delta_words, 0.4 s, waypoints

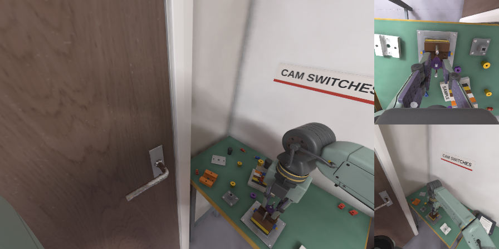R 250 448 245, 0 100 0, -67 0 75, 20. Base. Camera 549, 0 55 84, 100 0 0

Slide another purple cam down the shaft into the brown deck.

R down 10 tipaway 0 close 5 B500500500
